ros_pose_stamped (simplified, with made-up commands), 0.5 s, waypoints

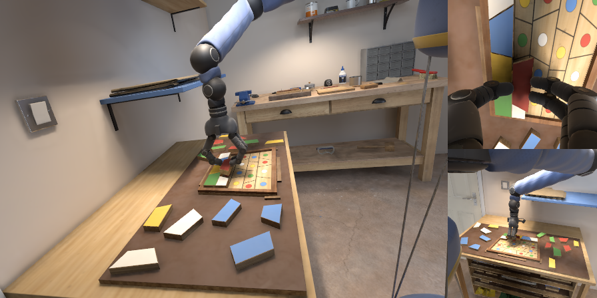R 670 -354 66, 0 0 -100, -95 31 0, 27, tips 0 -27 159, 15 23 160, -15 23 160. Base. Camera 718 419 388, -6 -94 -32, -98 11 -16
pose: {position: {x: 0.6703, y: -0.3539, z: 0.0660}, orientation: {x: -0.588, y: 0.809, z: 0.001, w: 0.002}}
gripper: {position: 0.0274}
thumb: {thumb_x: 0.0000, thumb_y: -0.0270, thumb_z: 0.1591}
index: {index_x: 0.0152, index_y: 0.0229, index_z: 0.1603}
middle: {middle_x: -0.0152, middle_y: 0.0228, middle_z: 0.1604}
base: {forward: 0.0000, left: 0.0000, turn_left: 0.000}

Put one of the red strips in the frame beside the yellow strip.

pose: {position: {x: 0.6706, y: -0.3570, z: 0.0570}, orientation: {x: -0.587, y: 0.809, z: 0.001, w: 0.002}}
gripper: {position: 0.0131}
thumb: {thumb_x: 0.0000, thumb_y: -0.0200, thumb_z: 0.1558}
index: {index_x: 0.0152, index_y: 0.0182, index_z: 0.1587}
middle: {middle_x: -0.0152, middle_y: 0.0170, middle_z: 0.1574}
base: {forward: 0.0000, left: 0.0000, turn_left: 0.001}
